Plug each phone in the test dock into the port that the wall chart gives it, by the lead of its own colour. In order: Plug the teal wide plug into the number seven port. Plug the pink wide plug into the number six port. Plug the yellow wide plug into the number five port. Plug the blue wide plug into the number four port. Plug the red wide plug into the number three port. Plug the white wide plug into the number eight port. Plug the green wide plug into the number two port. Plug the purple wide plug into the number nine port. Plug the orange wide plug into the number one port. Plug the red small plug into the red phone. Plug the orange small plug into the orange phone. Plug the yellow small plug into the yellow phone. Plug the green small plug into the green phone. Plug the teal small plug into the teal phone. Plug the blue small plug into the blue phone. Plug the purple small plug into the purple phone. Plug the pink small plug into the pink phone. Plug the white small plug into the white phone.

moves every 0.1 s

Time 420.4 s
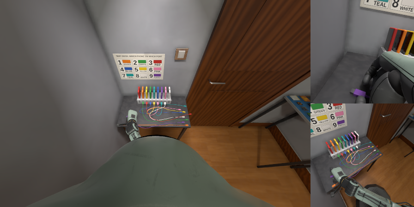C555 R438715366459586531522476595016t522531628i523580630m508552589r486549580e499667244

R501494500500499499500
R502485500499499498500t500502500i500499500
R504484500495498496500t501505500i500497500
R506489498491497494500t502502500i500498500r500500499
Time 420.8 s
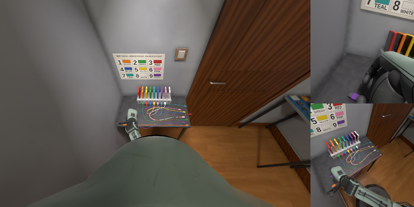C555 R439711365461588527520479596014t521533628i523579630m508552589r486549580e499667244

R508492498488495492500t501500500r500499500
R510494498487495490500t501500500r500499500
R508494498488495491500t500501499i500497499m500500499r500500499
R507495497489496492500t500501500i500499500m500500501r500501500
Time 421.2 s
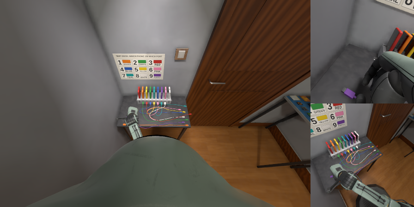C555 R443708363472596508511495599012t522534628i523577630m508552589r486548579e496667250

R504497499494498495500
R502499500498499498500t500503500i500498500m500500499r500500499
Rt500500501i500500501m500501500r500500501
R500500500t500501500
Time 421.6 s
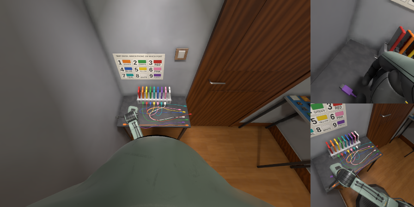C555 R444708362476597502509500600009t522536628i524576630m508552589r486548579e495666253

R499502501r500500501
R495509503t500501500
R491515505
R492516505
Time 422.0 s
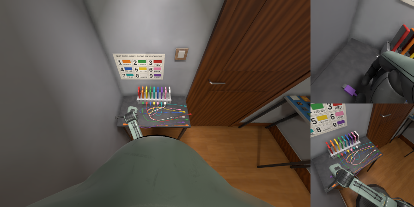C555 R442711364476597502509500600009t522536629i524577631m508553589r486549580e494666255

R495514503
R498514501
R500513500
hold
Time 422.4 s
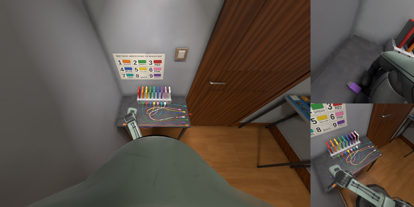C555 R441718365476597502509500600009t522536629i524577631m508553589r486549580e494666255

R500502500
Ri500498500
Rt500504500i501495500
hold
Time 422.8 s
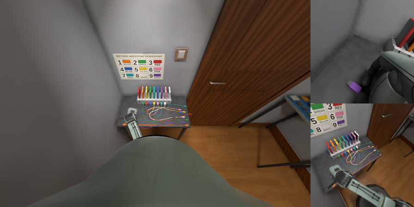C555 R441718365476597502509500600007t523537628i524574631m508553589r486549580e494666255

Ri501495500
Ri500495500
Ri500495500
Rt500498500i499500500
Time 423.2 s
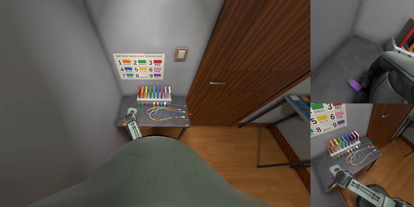C555 R441718365476597502509500600001t523540628i524569631m508553589r486549580e494666255

Rt500500499i500499499m500500498r500500498
Rt500503499i501497498m500499496r500500496
R501497499
R501493500m500500496r500500496
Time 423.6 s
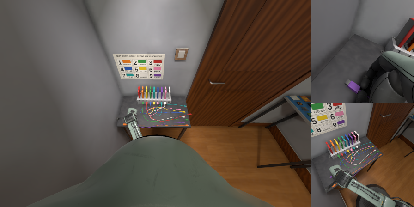C555 R441718364476597502509500600000t523542627i525566629m508552586r487549576e494666255

R500490501i500499500m500500496r500500497
R499490500t500500501m500500496r500500497
R499491500t500500501m500500497r500501498
R500492500t500502502i500499502m499500507r500500506
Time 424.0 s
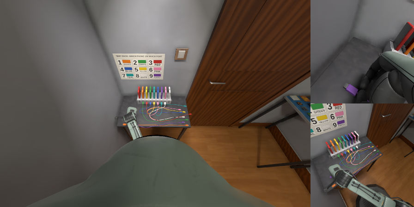C555 R441714364476597502509500600000t523543628i525565629m508552581r487549573e494666255

R501495500t499505501i500497502
hold
R500500500t500505500i500498500
Rt500501499i500498499
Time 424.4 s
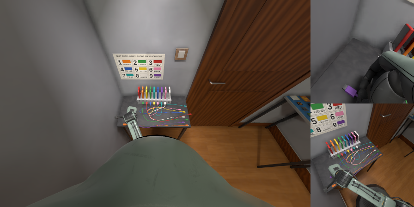C555 R441712364476597502509500600000t522547629i525563631m507552589r487549579e494666255

Rt501503498i501496498m500500498r500500498
Rt500502498i500497498m501500496r500500496
R501498499m500500497r500500497
R507490496t500498499i499503499m500500499r500500499
R511485493t500492501i499510500m500500502r500500502
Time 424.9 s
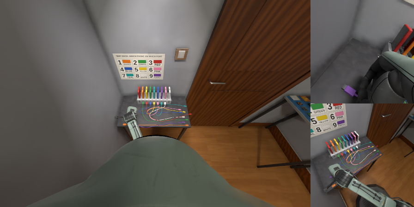C555 R442710364476597502509500600000t522547628i525563630m508552586r487549576e494666254

R507490495t500489500i498514500m500500503r500500504
R502497498t500491501
Rt500495500m500500502
hold
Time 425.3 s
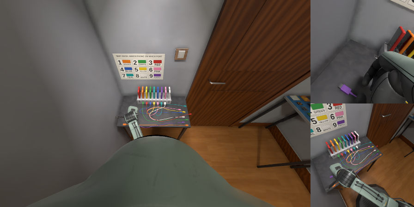C555 R444708362476597502509500600009t522536629i523576630m508552589r487549580e495666253

R499502501t501500500
R493509504500499500500t500501500i500499500
R487515507500497500500
R489516506500497500500
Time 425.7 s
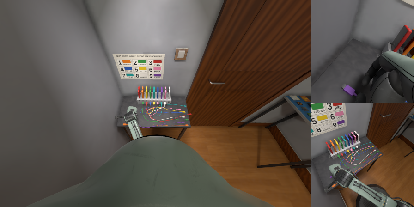C555 R441711364476597502507500600008t522537629i523576631m508552589r487549580e494666255

R494515503500498500500
R498514501
R500512500
R500507500
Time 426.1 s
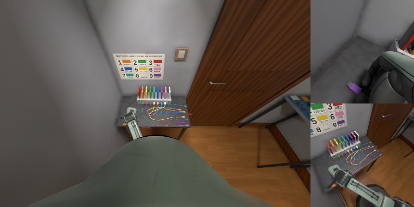C555 R439718365476597501505500600008t522537629i523576631m508552589r487549580e493666256

hold
hold
Ri500498500
Rt500503500i501495500
